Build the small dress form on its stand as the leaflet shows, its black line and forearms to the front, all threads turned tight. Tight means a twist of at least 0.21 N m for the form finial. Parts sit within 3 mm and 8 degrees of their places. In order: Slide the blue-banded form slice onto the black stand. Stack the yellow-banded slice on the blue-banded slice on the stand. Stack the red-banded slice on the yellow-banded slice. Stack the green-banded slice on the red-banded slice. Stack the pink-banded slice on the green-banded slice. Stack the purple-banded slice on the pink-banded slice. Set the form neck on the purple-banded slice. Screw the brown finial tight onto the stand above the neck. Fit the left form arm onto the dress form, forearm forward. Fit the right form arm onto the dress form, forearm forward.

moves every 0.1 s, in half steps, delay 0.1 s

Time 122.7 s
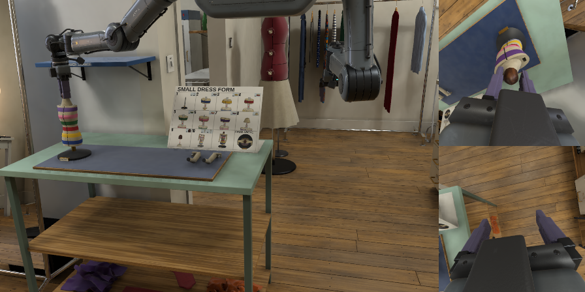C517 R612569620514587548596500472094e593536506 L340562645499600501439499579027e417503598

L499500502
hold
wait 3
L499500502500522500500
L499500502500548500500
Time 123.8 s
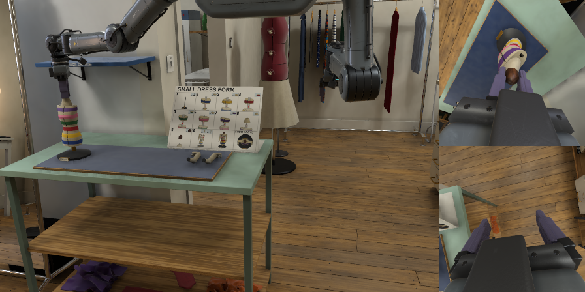C517 R613569620514587548596500472094e593536506 L340562645500600501487499599026e416504596

L499502502501608498500
L500502503500608500500
L500502503500606500500
L499502502501606498500
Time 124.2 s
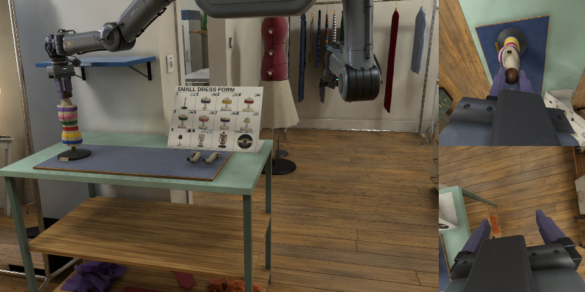C517 R612569620514587548596500472094e593536506 L340562645501600501563499578026e414502595

L500502500501608498500
L502502501500608500500
L502502501500608500500
L502502501501608498500
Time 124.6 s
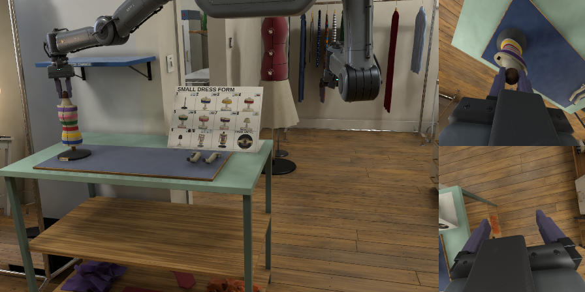C517 R612569620514587548596500472094e593536506 L340562645501600499600499509026e409496594

L502502501501608498500
L502502501501606498500
L502502501498606499500
L502502501498608499500
